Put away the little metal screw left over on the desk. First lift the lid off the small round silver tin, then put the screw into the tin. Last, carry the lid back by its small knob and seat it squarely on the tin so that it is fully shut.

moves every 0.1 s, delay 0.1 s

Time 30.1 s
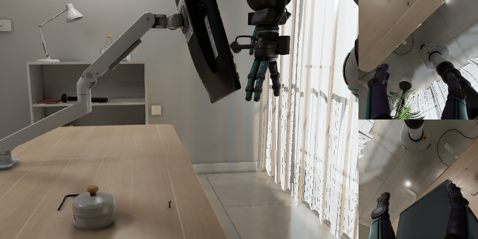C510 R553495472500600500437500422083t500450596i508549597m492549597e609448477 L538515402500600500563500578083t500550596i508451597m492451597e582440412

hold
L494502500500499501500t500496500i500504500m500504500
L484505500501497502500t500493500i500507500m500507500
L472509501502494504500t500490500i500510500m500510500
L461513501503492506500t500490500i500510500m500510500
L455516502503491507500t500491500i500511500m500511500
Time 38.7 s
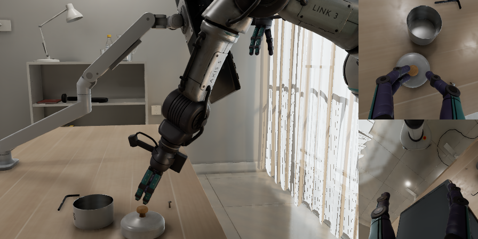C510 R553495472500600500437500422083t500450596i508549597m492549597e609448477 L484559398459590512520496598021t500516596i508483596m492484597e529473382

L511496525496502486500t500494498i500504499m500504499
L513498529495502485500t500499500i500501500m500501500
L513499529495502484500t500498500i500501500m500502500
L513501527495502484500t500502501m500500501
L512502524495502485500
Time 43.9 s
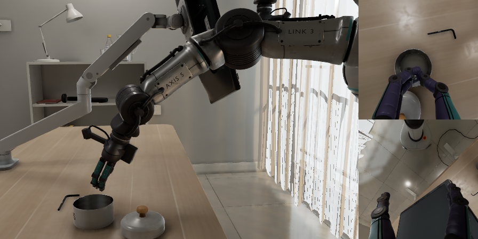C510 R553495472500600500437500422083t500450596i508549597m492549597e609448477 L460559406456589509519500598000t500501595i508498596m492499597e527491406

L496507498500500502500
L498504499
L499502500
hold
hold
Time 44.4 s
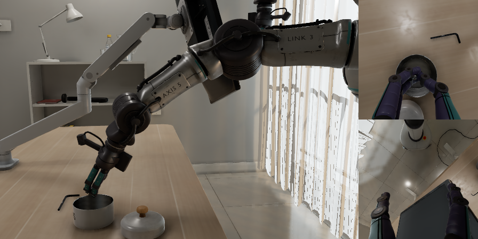C510 R553495472500600500437500422083t500450596i508549597m492549597e609448477 L458562405454588509519500598000t500501595i508498596m492499597e526496404

hold
L500507499
L500514499
L500516499
L501514500
L501509500t500499499i500500499m500502499
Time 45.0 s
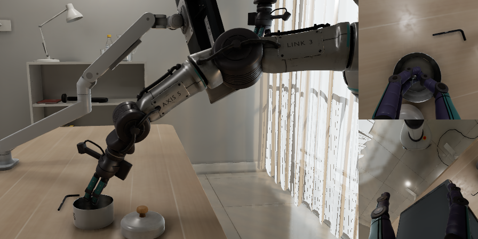C510 R553495472500600500437500422083t500450596i508549597m492549597e609448477 L458566405454588509519500598000t500501595i508498596m492499597e526501403

Lt500505500i500495501m500495500
L500500500t500510501i500492501m500491500
Li500492501
Lm500494500
hold
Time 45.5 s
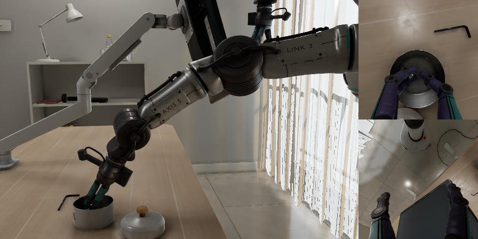C510 R553495472500600500437500422083t500450596i508549597m492549597e609448477 L458569405454588509519500598008t500510596i508491596m492491597e526503403

hold
hold
hold
L500486500t500501500i500499500m500499500
L502473500t500505500i500495500m500495500
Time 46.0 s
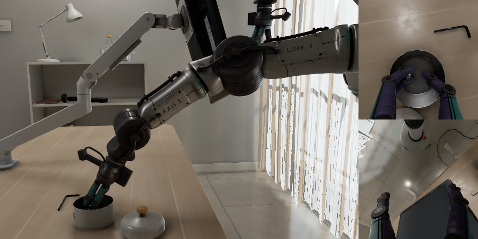C510 R553495472500600500437500422083t500450596i508549597m492549597e609448477 L458568405454588509519500598011t500511596i508489597m492489597e526501403

L511466497500500499500t500508500i500492500m500492500
L523468492500500498500t500508500i500492500m500492500
L536480487500500496500e508450497
L546493485499500495500
L550500484499500495500
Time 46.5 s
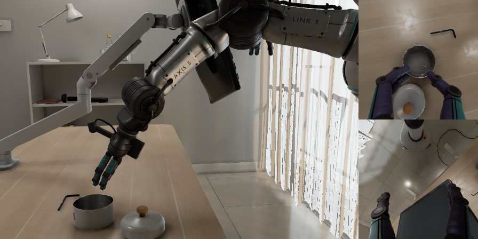C510 R553495472500600500437500422083t500450596i508549597m492549597e609448477 L467554402456589509519500598027t500520596i508481597m492481597e528481404

L548502485499500495500
L532507490499500496500
L515511496500500497500
L505510498
L502506498
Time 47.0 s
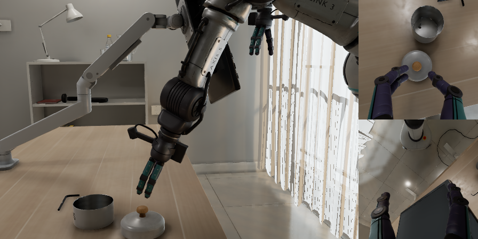C510 R553495472500600500437500422083t500450596i508549597m492549597e609449477 L486557396463593508519499598029t500521596i508480597m492480597e530470390

L501503499
hold
hold
hold
hold
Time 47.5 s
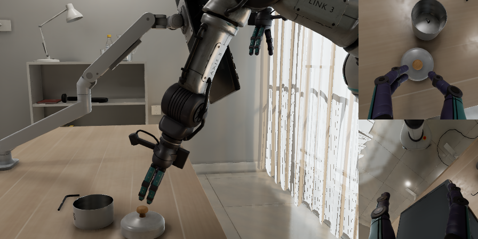C510 R553495472500600500437500422083t500450596i508549597m492549597e609449477 L486558395463593508519499598029t500521596i508480597m492480597e529470389

hold
hold
hold
L497508501499500500500
L493517502
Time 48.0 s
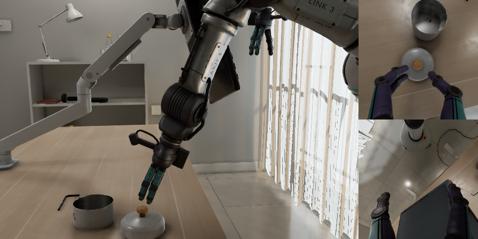C510 R553495472500600500437500422083t500450596i508549597m492549597e609449477 L486558395463593508519499598029t500521596i508480597m492480597e529470389

L492518502
L494514501
L497508501
hold
L500500500
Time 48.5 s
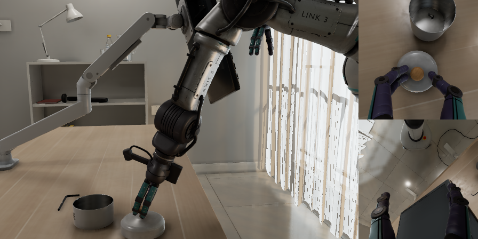C510 R553495472500600500437500422083t500450596i508549597m492549597e609449477 L483566396463593507519500598029t500521596i508480597m492480597e527478391

Lt500497500i500502500m500501500
Lt500494500i500505500m500505500
hold
Lt500494500i500505500m500505500
Lt500494500i500505500m500505500
Lt500494500i500505500m500505500
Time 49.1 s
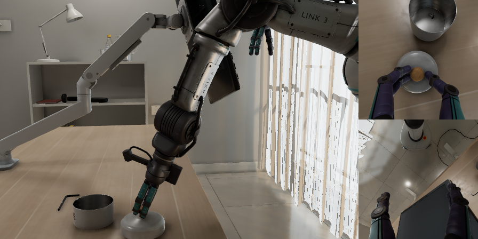C510 R553495472500600500437500422083t500450596i508549597m492549597e609449477 L483566396463593507519500598018t500514596i508485597m492485597e527478391

Lt500499499i500505500m500500499
Lt500493497i500504498m500505498
Lt500486494i500509497m500510497
Lt500486494
L501498500i500509497m500509497
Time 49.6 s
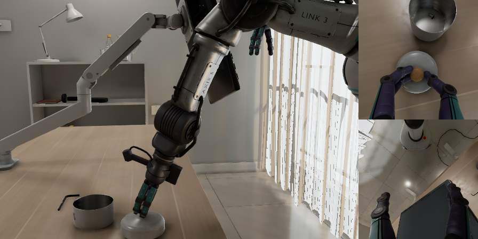C510 R553495472500600500437500422083t500450596i508549597m492549597e609449477 L483566396463593507519500598014t500512596i508487597m492486597e527478391

L500491500t500489495
L500482500m500510496
L498471501m500509497
L494464503
L480473507
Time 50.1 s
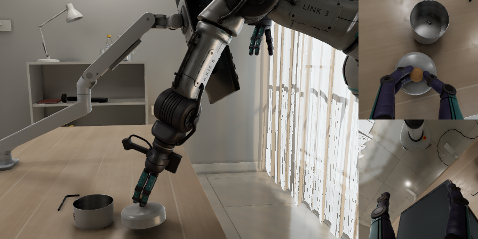C510 R553495472500600500437500422083t500450596i508549597m492549597e609449477 L482559396463593507519500598013t500511596i508487597m492487596e529473395

L468486511
L469496512
L478499509
L489499504
hold
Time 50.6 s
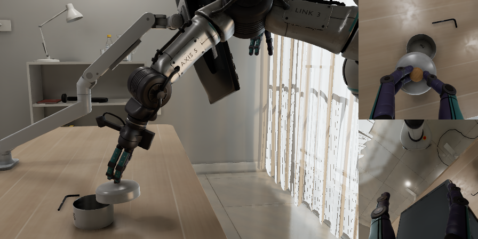C510 R553495472500600500437500422083t500450596i508549597m492549597e609449477 L470551401463593507519500598013t500511596i508487597m492487596e529478407

L500500500
hold
L498500500
L489501504501500502500
L480503507502500504500
L479504508502500505500
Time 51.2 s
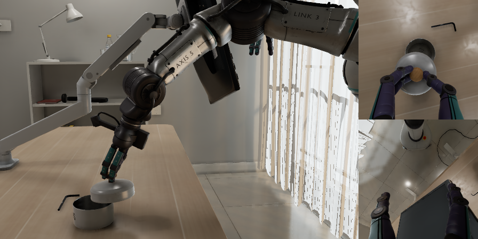C510 R553495472500600500437500422083t500450596i508549597m492549597e609449477 L466552403461592508519500598013t500511596i508487597m492487596e528483407

L483503506502500504500
L489501504
L493500502501500502500
L497500501
L499500501
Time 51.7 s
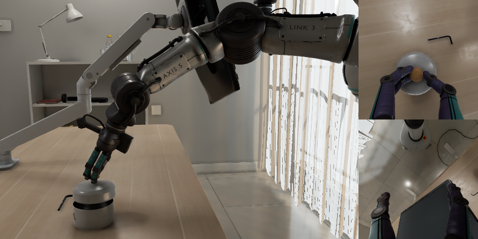C510 R553495472500600500437500422083t500450596i508549597m492549597e609449477 L459553405457590510519498598013t500511596i508487597m492487596e527489405

hold
hold
hold
L500504499i500510496
L500509499
L500511499
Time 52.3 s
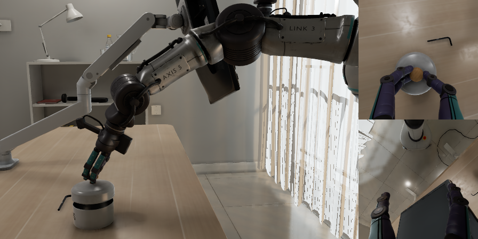C510 R553495472500600500437500422083t500450596i508549597m492549597e609449477 L459554405456589510519498598013t500511596i508487597m492487596e527490405

L500511500
L500510500
L500509500
L501510500
L501509500
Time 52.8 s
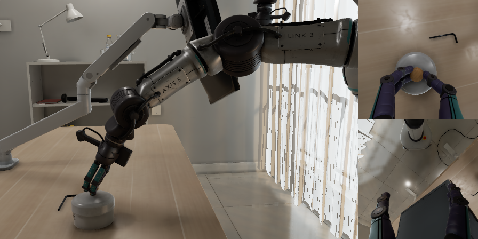C510 R553495472500600500437500422083t500450596i508549597m492549597e609448477 L458560405456589510519498598013t500511596i508487596m492487596e526495404

L501508499t500488495i500511496
Lt500486493i500512495m500509497
Lt500484492i500513495m500509497
Lm500509498
Lt500488495i500509497m500507499
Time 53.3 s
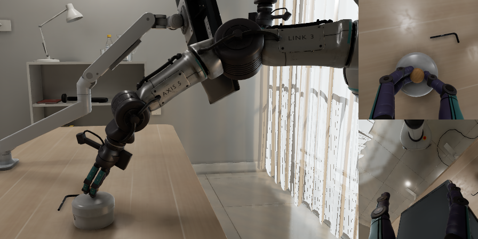C510 R554495472500600500437500422083t500450596i508549597m492549597e609449477 L458561405456589510519499598012t500512596i508488595m492488595e526496404

L501504500t500496499i500503499m500502500
L501501500t500501500i500500501m500500501
Li500499500m500499500
Lt500501500
Li500499500m500498500
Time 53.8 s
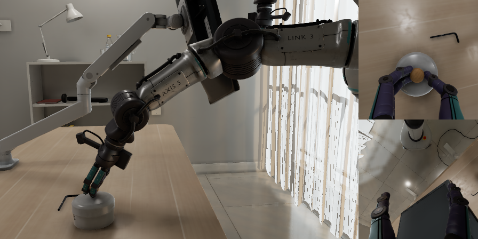C510 R553495472500600500437500422083t500450596i508549597m492549597e609449477 L458561405456589510519498598016t500514596i508486596m492488595e526496404

L501501500t500503500i500498500m500496501
Lt500506500i500494501m500492502
Lt500506500i500493501m500489502
Li500495501m500487503
Li500499500m500486502
Lm500485503
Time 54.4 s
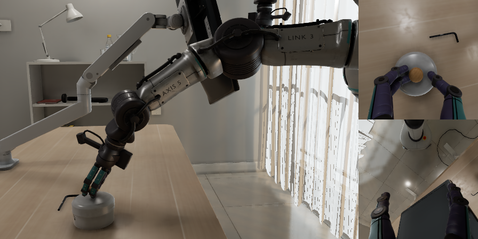C510 R553495472500600500437500422083t500450596i508549597m492549597e609449477 L459561406456589510519498598027t500520596i508479597m492485595e526496404

L500499499t500502500i500499500m500484502
L501490499t500505500i500496500m500480501
L502479499t500508500i500492500m500478499
L506469499t500509500i500491500m500493499
L509466499m500503500
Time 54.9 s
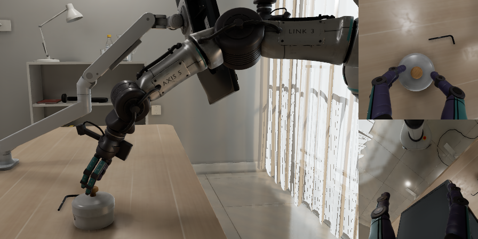C510 R553495472500600500437500422083t500450596i508549597m492549597e609449477 L460553405456589510519498598049t500527596i508473597m492462596e527487405

L508472499m500508501
L506482500
L503490499
L501495499
L501497500
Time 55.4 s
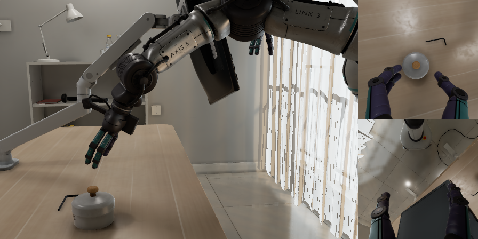C510 R553495472500600500437500422083t500450596i508549597m492549597e609449477 L462544405456589510519498598050t500531596i508470597m492469597e529478406

hold
hold
hold
hold
hold
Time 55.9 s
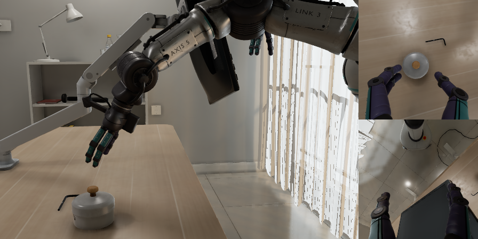C510 R553495472500600500437500422083t500450596i508549597m492549597e609449477 L462543405456589510519498598050t500531596i508470597m492469597e529478406

hold
hold
hold
hold
hold
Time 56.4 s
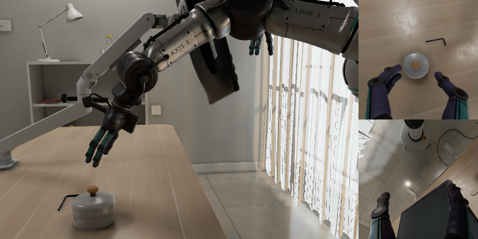C510 R553495472500600500437500422083t500450596i508549597m492549597e609449477 L462543405456589510519498598050t500531596i508470597m492469597e529478406

done
